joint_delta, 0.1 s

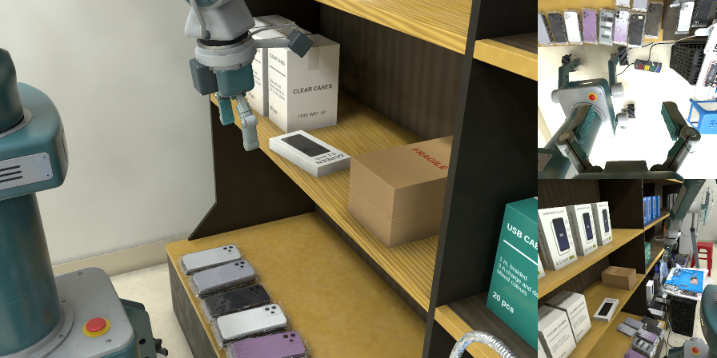R joints 48 20 125 13 31 -54, 313 -288 203, 13 3 -99, -8 -100 -4, 70. Camera 29 -901 488, 42 79 -46, 88 -47 -1

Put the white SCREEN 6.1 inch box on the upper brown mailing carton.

R442528518569433520500
